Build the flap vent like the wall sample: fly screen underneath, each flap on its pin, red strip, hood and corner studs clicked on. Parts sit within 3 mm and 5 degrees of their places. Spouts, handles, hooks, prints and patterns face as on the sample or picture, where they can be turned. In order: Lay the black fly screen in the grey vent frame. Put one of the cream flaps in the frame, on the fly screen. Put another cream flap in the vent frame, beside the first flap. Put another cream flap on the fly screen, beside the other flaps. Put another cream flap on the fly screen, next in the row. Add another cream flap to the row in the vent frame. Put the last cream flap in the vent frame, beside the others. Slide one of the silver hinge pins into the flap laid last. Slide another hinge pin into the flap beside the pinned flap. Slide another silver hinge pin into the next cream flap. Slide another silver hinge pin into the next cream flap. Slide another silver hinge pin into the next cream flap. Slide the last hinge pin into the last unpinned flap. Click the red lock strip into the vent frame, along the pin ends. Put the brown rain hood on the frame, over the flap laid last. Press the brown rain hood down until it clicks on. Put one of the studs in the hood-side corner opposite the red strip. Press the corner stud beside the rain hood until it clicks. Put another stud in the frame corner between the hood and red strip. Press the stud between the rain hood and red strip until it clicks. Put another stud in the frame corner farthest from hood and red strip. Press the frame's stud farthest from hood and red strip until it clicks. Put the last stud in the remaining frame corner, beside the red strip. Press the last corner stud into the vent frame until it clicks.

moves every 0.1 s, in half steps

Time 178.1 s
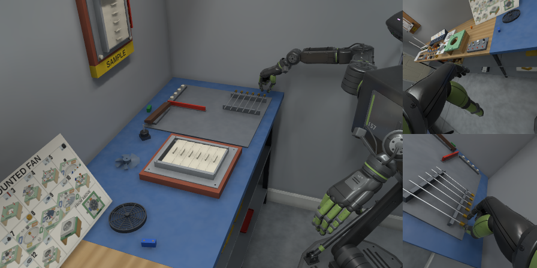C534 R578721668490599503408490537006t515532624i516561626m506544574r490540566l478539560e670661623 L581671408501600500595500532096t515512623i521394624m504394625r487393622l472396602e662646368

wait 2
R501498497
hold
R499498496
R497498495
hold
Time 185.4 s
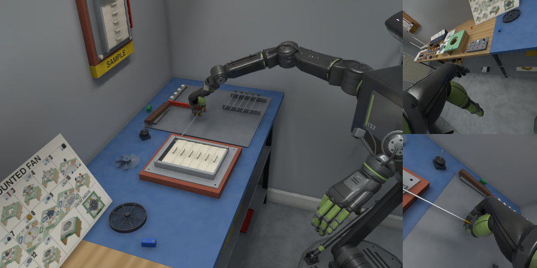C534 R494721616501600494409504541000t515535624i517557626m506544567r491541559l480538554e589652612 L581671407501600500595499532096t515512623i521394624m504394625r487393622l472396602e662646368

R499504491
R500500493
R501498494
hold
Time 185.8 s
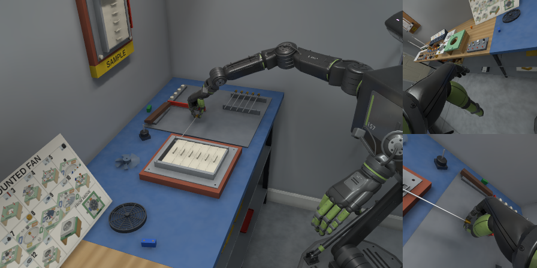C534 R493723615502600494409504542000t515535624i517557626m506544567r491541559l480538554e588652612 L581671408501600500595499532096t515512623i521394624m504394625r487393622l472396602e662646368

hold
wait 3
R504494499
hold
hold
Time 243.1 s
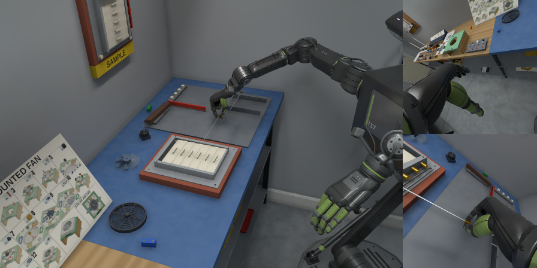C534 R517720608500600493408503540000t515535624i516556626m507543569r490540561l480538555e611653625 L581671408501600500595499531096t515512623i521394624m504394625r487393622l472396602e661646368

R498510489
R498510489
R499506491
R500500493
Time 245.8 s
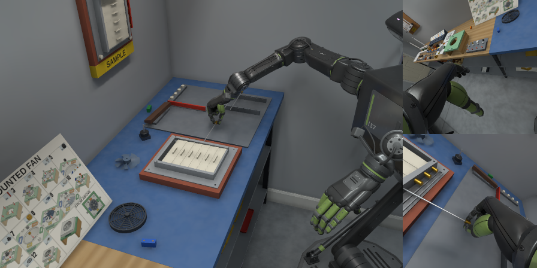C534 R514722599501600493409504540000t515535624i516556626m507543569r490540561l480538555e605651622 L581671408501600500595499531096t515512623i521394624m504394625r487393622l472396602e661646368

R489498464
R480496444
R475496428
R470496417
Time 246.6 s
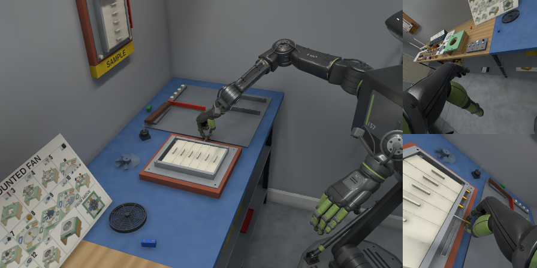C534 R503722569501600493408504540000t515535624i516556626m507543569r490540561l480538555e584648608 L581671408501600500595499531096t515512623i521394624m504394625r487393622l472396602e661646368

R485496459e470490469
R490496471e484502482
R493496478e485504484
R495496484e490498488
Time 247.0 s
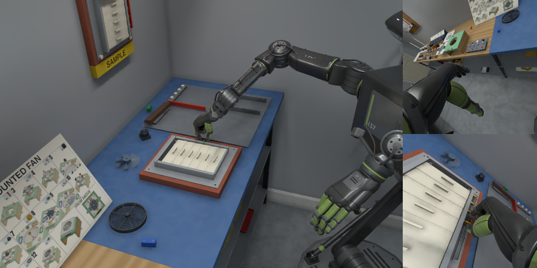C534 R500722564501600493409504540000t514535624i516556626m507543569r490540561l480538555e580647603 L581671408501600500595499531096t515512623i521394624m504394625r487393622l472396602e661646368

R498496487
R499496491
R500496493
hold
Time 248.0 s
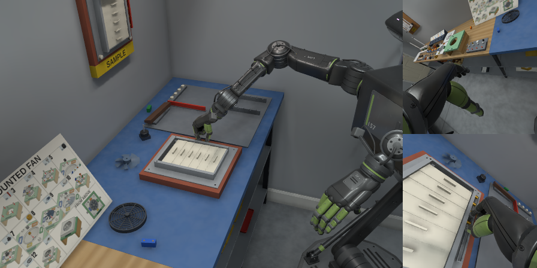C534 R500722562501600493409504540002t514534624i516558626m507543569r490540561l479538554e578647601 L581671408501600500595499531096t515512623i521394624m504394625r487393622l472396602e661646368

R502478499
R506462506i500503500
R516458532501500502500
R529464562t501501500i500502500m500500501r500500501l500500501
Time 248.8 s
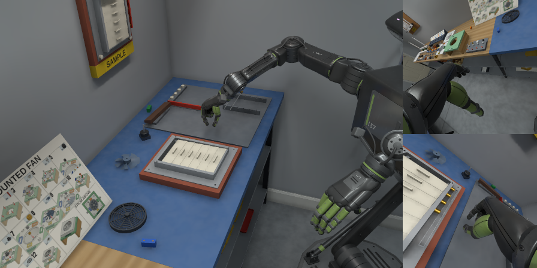C534 R509713584499600495408500540006t514532624i516562626m507543572r490540563l479538557e597648617 L581671408501600500595499531096t515512623i521394624m504394625r487393622l472396602e661646368

R545500598m500500502r500500502
R543498596501498502500m500500502r500500502l500501501
R543498596502498503500
R545500598504500502500l500501501
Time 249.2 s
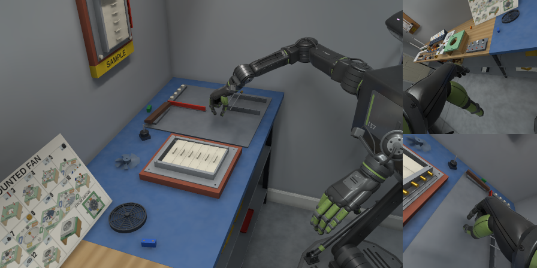C534 R518714606497600497408498538006t514532624i516562625m507543574r490540566l479539558e614653626 L581671408501600500595499531096t515512623i521394624m504394625r487393622l472396602e661646368

R545500598504500502500l500500501e571526518
R543500596504500502500l500500501e568532513
R545500595502500503500e566526510
R545498595502500503500e557518506
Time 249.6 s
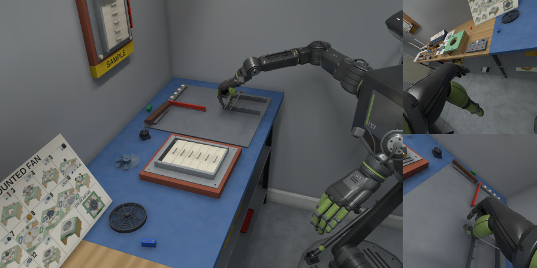C534 R527714627495600499408495538006t514532624i516562625m507543574r490540566l478539559e628659629 L581671408501600500595499531096t515512623i521394624m504394625r487393622l472396602e661646368

R546500596504498502500e550516503
R542498594e543514500
R542498594504500502500
R543500596504500502500
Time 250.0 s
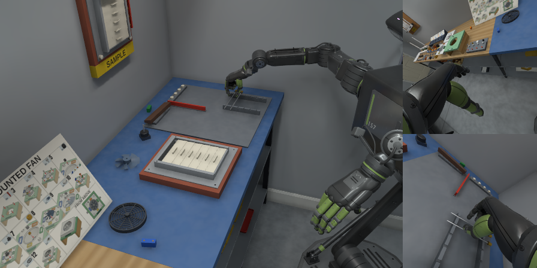C534 R537714649493600501408493538006t514532624i516562625m507543574r490540566l478539559e638662629 L581671408501600500595499531096t515512623i521394624m504394625r487393622l472396602e661646368

R543500596
R542500594504500502500
R539504589e503516498
R537510579504498502500
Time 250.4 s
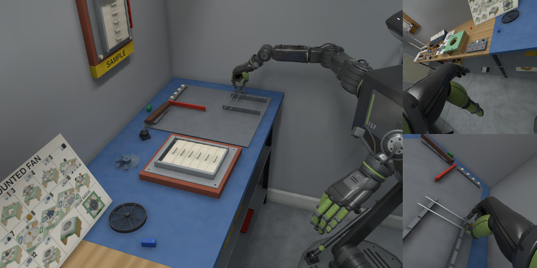C534 R546715670491600502408491537006t514532624i516562625m507543574r490540566l478539559e641664629 L581671408501600500595499531096t515512623i521394624m504394625r487393622l472396602e661646368

R526520555
R515524531
R506514513
hold
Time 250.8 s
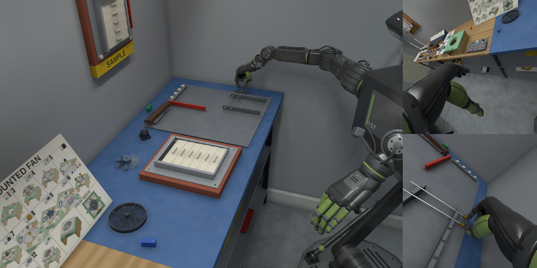C534 R549720678491600503407490536006t514532624i516562625m507543574r490540566l478539559e640666629 L581671408501600500595499531096t515512623i521394624m504394625r487393622l472396602e661646368

hold
hold
hold
R499498498
R498500497
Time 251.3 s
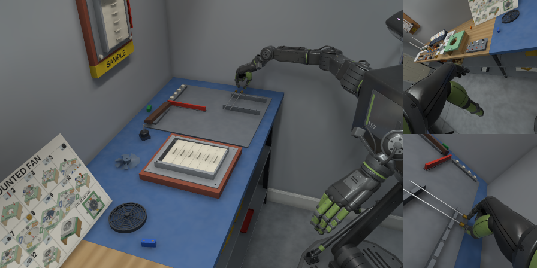C534 R549720679491600504407490536006t514532624i516562625m507543574r490540566l478539559e639666629 L581671408501600500595499531096t515512623i521394624m504394625r487393622l472396602e661646368

hold
hold
hold
R502512499
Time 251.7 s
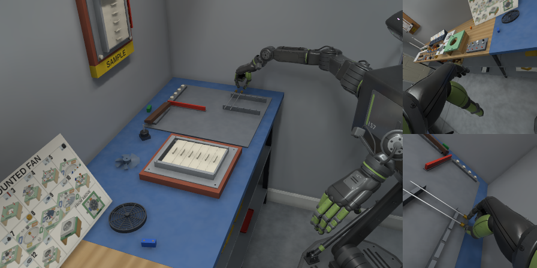C534 R549721678491599504407490536006t514532624i516562625m507543574r490540566l478539559e639666629 L581671408501600500595499531096t515512623i521394624m504394625r487393622l472396602e661646368

R502526499
R502528499
R502520499
R502510499
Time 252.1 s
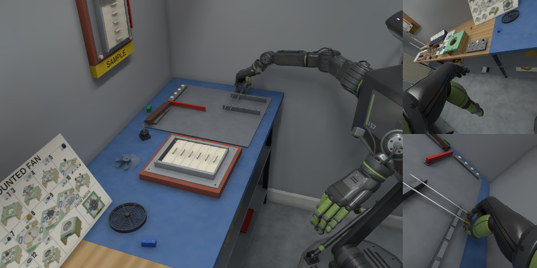C534 R549726679491600503407490536006t514532624i516562625m507543574r490540566l478539559e639668628 L581671408501600500595499531096t515512623i521394624m504394625r487393622l472396602e661646368

R502504499
R499500498
hold
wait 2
Rt501505500i500497500
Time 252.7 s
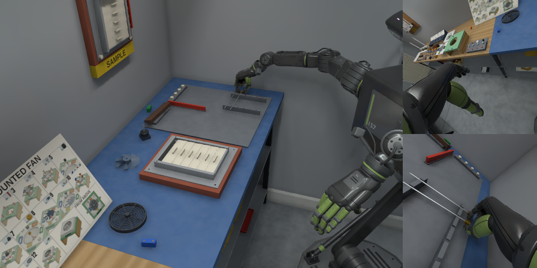C534 R549727679491600504407490536006t514532624i516562625m507543574r490540566l478539559e638668628 L581671408501600500595499531096t515512623i521394624m504394625r487393622l472396602e661646368

hold
Ri500497500
Rt500499500i500496501
hold
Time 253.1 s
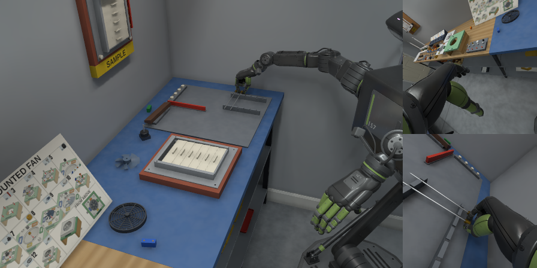C534 R549727679491600504407490536002t515534625i516559626m507543574r490540566l478539559e638668628 L581671408501600500595499531096t515512623i521394624m504394625r487393622l472396602e661646368

hold
Rt501506499i501496498
Rt501511497i501492496m500500497r500500497l501501498
Rt501514496i502490496
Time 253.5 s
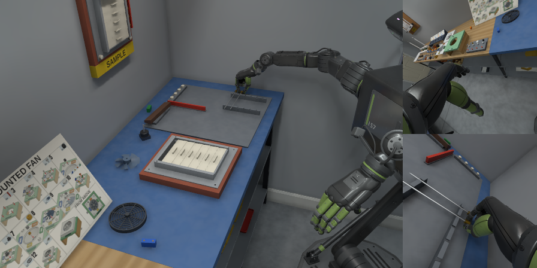C534 R549727679491600504407490536001t515534625i516557625m507543574r490540565l479539559e638668628 L581671408501600500595499531096t515512623i521394624m504394625r487393622l472396602e661646368

Ri502490496m500500497l501501497
Rm500500497r500500497
Rm500500497l500500498
Rm500500497r500500497l500500498
hold
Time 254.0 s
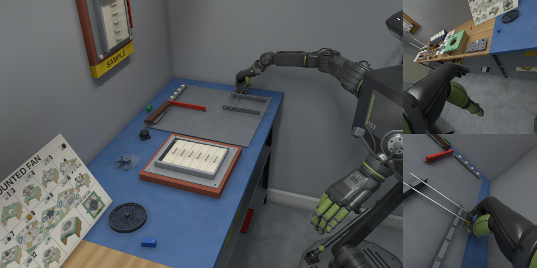C534 R549727679491600504407490536000t515535624i516557625m507543569r491540561l479540555e638668628 L581671408501600500595499531096t515512623i521394624m504394625r487393622l472396602e661646368

Rm500500497r499500497l500501498
Rl501499499
hold
hold
hold
Rl501499501
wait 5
R501494497
R501486497
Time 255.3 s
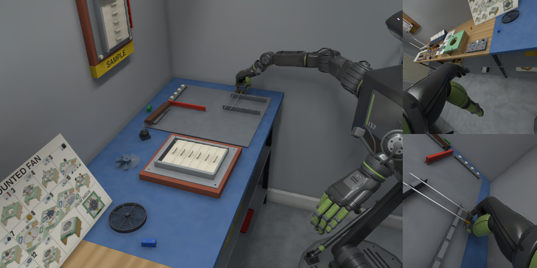C534 R549727679491599504407490536000t515535624i516557625m507544566r490540558l479538554e638668628 L581671408501600500595499531096t515512623i521394624m504394625r487393622l472396602e661646368

R502472499
R500460493
R490460463499502498500
R480466432496502498500
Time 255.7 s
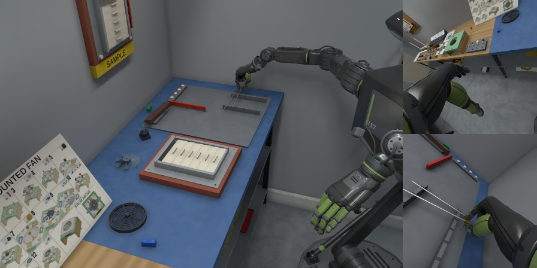C534 R549721677491600504407490537000t515536624i516557625m507544566r490540558l479538554e640665629 L581671408501600500595499531096t515512623i521394624m504394625r487393622l472396602e661646368

R470478410495500496500e508488502
R468490399495500496500e497494502
R466494396495502496500e489492502
R467494395494502494500e482488502
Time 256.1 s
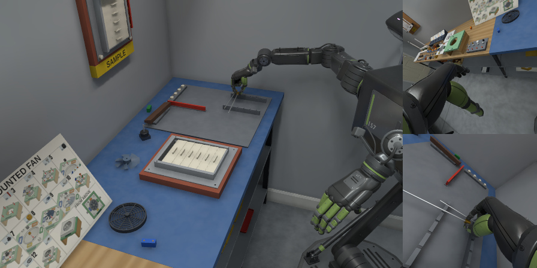C534 R542717655494600500408494538000t514536624i516557625m507543566r490540558l479538554e641663629 L581671408501600500595499531096t515512623i521394624m504394625r487393622l472396602e661646368

R467494395494500494500e475488502
R468492397494500494500e469490501
R469494398494502494500
R468494399495502496500
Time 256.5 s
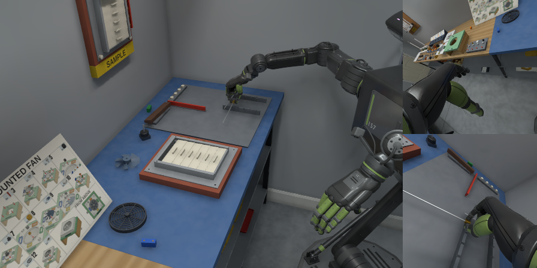C534 R536716635498600497408499538000t514536624i516557625m507543566r490540558l479538554e635660629 L581671408501600500595499531096t515512623i521394624m504394625r487393622l472396602e661646368

R469498405495500496500
R472500413496500498500
R474506424
R477510436497500499500
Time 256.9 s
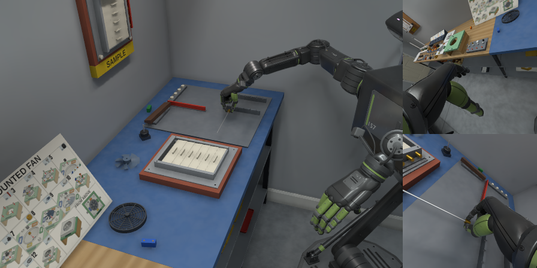C534 R529717613500600494408502539000t514536624i516557625m507543566r490540558l479538554e624657628 L581671408501600500595499531096t515512623i521394624m504394625r487393622l472396602e661646368

R483508449
R487502461500500500500
R493500478
hold
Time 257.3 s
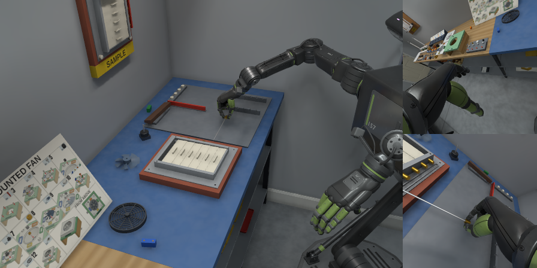C534 R525719605501600494408503539000t514536624i516557625m507543566r490540558l479538554e618655627 L581671408501600500595499531096t515512623i521394624m504394625r487393622l472396602e661646368

hold
hold
hold
hold
R503496501
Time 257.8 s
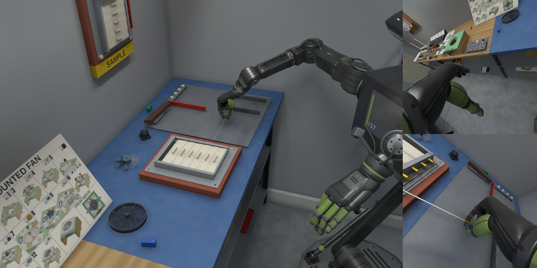C534 R525719605501600493408503539000t514536624i516557625m507543566r490540558l479538554e618655627 L581671408501600500595499531096t515512623i521394624m504394625r487393622l472396602e661646368

hold
hold
hold
R499502496502504499500
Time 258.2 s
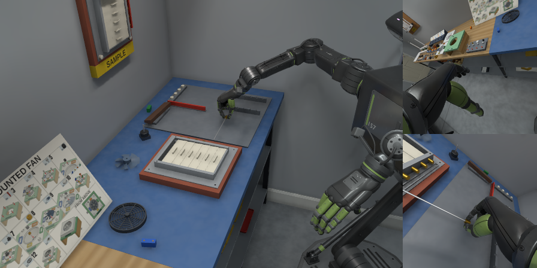C534 R526719605501600494408503540000t514536624i516557625m507543566r490540558l479538554e618655627 L581671408501600500595499531096t515512623i521394624m504394625r487393622l472396602e661646368

R499508491504508499500
R498512489
R498510487502504499500
R498506489
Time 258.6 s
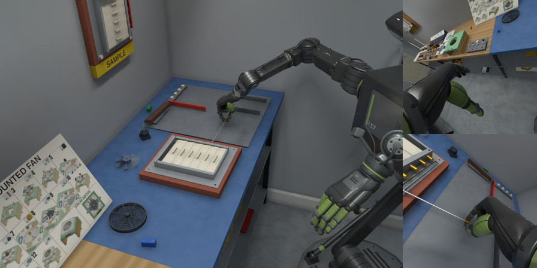C534 R525722603501600496410503544000t514536624i516557625m507543566r490540558l479538554e615654626 L581671408501600500595499531096t515512623i521394624m504394625r487393622l472396602e661646368

hold
R499498496
hold
hold
hold
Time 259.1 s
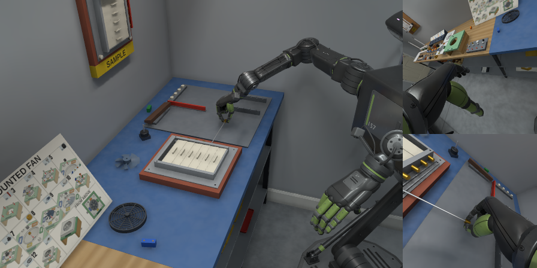C534 R524722602501600496410503544000t514536624i516557625m507543566r490540558l479538554e614654626 L581671408501600500595499531096t515512623i521394624m504394625r487393622l472396602e661646368

R503494493
R502492489
R501494490
R499496491
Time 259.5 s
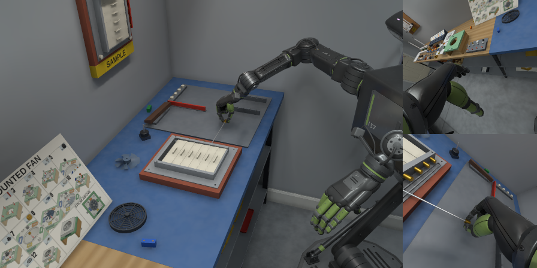C534 R524721601501600496410503544000t514536624i516557625m507543566r490540558l479538554e613653626 L581671408501600500595499531096t515512623i521394624m504394625r487393622l472396602e661646368

R499498491
R498498494
R499498496
hold
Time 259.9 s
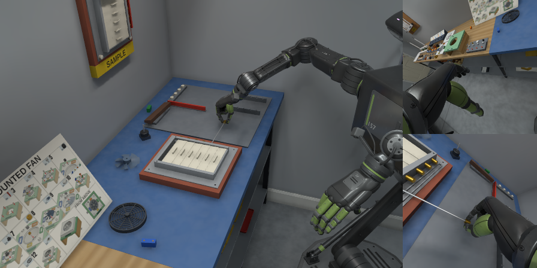C534 R524721600501600496410503544000t514536624i516557625m507543566r490540558l479538554e612653625 L581671408501600500595499531096t515512623i521394624m504394625r487393622l472396602e661646368

hold
hold
R498498494498500501500
R495500489497498502500
R496500486
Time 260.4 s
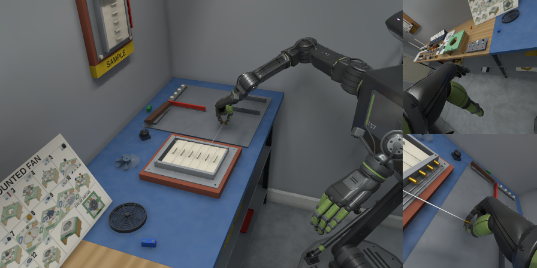C534 R523722598501600494410503543000t514536624i516557625m507543566r490540558l479538554e611653625 L581671408501600500595499531096t515512623i521394624m504394625r487393622l472396602e661646368

R498500487
R499498491
hold
hold
R502496499
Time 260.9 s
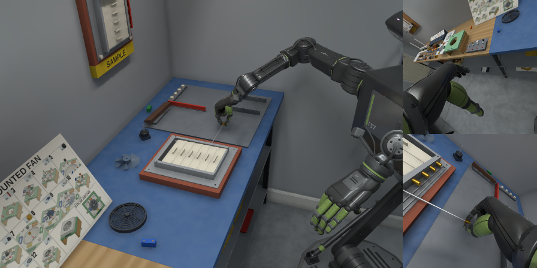C534 R522722597501600494410503543000t514536624i516557625m507543566r490540558l479538554e610653625 L581671408501600500595499531096t515512623i521394624m504394625r487393622l472396602e661646368

R499496496
R495496482
R489498464
R480498444
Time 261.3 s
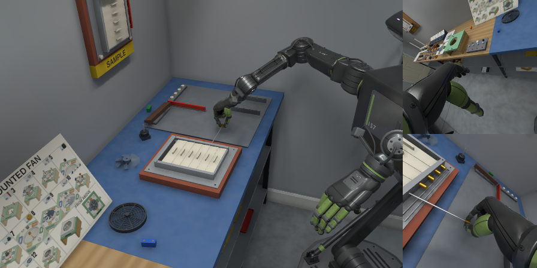C534 R520722591501600494410503543000t514536624i516557625m507543566r490540558l479538554e607652623 L581671408501600500595499531096t515512623i521394624m504394625r487393622l472396602e661646368

R475496428
R471496419e433480460
R470496417e429480453
R469496420e436482453
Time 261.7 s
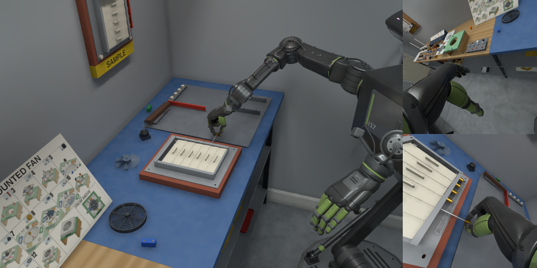C534 R514722576501600494410503543000t514536624i516557625m507543566r490540558l479538554e593648615 L581671408501600500595499531096t515512623i521394624m504394625r487393622l472396602e661646368

R475496428
R480494444
R485496459
R490496471
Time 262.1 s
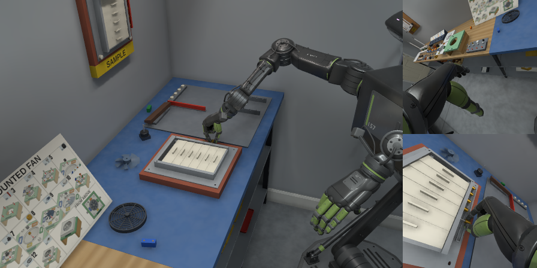C534 R509722563501600494410503543000t514536624i516557625m507543566r490540558l479538554e584647607 L581671408501600500595499531096t515512623i521394624m504394625r487393622l472396602e661646368

R495496477 L503498501
R496496483
R497496488
R499496491
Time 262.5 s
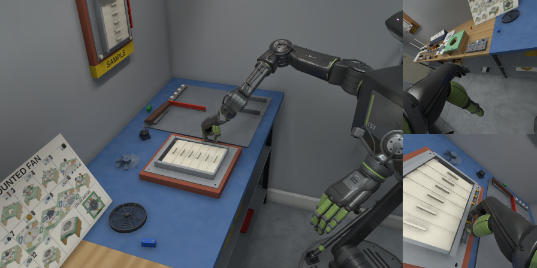C534 R508722559501600494410503543000t514536624i516557625m507543566r490540558l479538554e581647604 L581671408501600500595499531096t515512623i521394624m504394625r487393622l472396602e661646368

R500496493
hold
R501496497
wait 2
Rt501506498i501495498l500499500
Rt501500500i500499500l500500501
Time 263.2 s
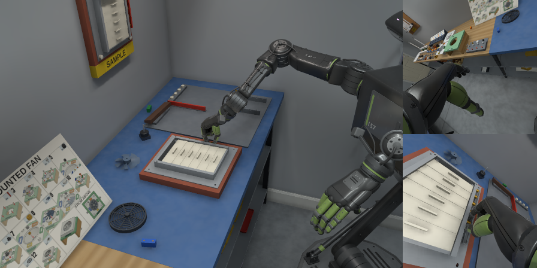C534 R508722559501600494410503543000t514536624i516557625m507543566r490540558l479538554e580647604 L581671408501600500595499531096t515512623i521394624m504394625r487393622l472396602e661646368

Rt500498500i500502500l500501500
R501492497t500497500i500503500l501501500
R502478499
R504464507
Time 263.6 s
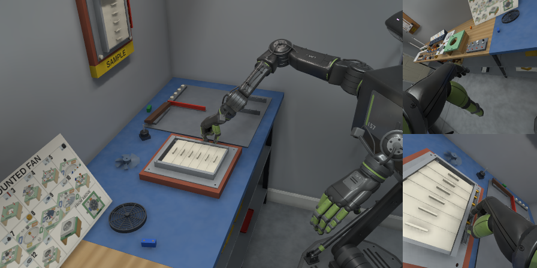C534 R508720559501600494410503543004t513533624i516561625m507543566r490540558l479539554e581646604 L581671408501600500595499531096t515512623i521394624m504394625r487393622l472396602e661646368

R513458535
R522462567503500501500m500500501r500500501l500500501
R527478590t501500500i499500500m500501504r500500502l500500502
R530494600502498503500i499501500m500500504r500501504
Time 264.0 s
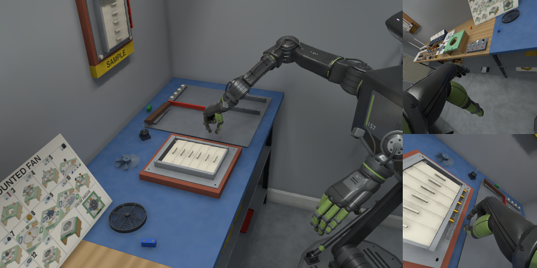C534 R511713571500600495410502543005t514532624i516561625m507544567r490540559l479539555e590646613 L581671408501600500595499531096t515512623i521394624m504394625r487393622l472396602e661646368

R532500603502498503500m499500504r500501504l500500502
R532500603504498502500m499501503r500500504
R532500601504498502500m500500502r500500502l500500502
R532500601m500500502r500500502
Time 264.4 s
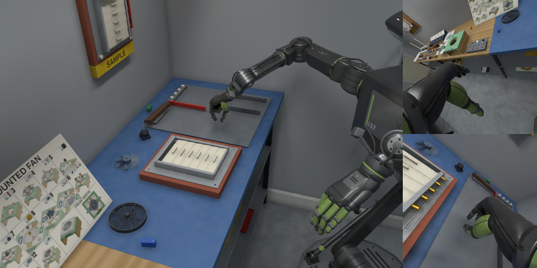C534 R518713594498600497409499541006t514532624i515562625m506544571r490541564l478539557e607651623 L581671408501600500595499531096t515512623i521394624m504394625r487393622l472396602e661646368

R531498602502500503500m500500502r500500502l501500502
R531498602502498503500m500500502e570526519
R532500601504498502500m500500502e565530515
R532500601
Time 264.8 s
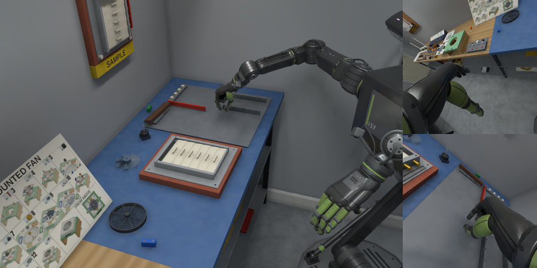C534 R524714616496600499408497540006t514532624i515562625m506544574r490541566l479539559e622657628 L581671408501600500595499531096t515512623i521394624m504394625r487393622l472396602e661646368

R532500601502498503500l500500501
R532500601
R532498601504500502500
R530498600504498502500
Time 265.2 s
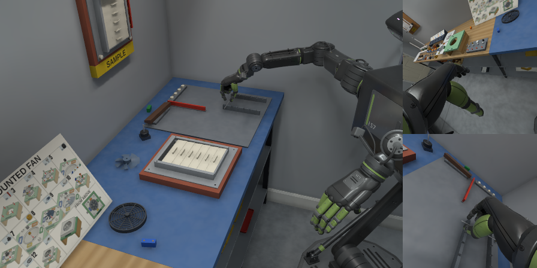C534 R530714639494600500408495539006t514532624i515562625m506544574r490541566l479539560e632660629 L581671408501600500595499531096t515512623i521394624m504394625r487393622l472396602e661646368

R531500602504498502500e522512500
R532500601504498502500e516514499
R531500599502498503500e504512499
R530498597502498503500e499506498
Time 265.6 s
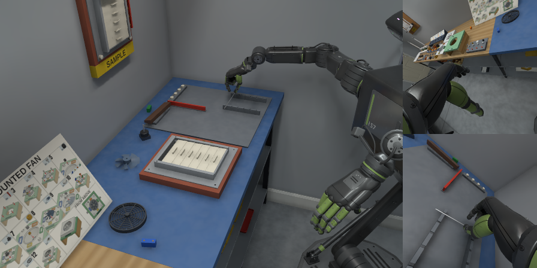C534 R537715661492600501408492538006t514532624i515562625m506544574r490541566l479539560e635662629 L581671408501600500595499531096t515512623i521394624m504394625r487393622l472396602e661646368

R530504593504498502500e487506499
R526510583504498502500e479508497
R517518558504500502500
R510524534
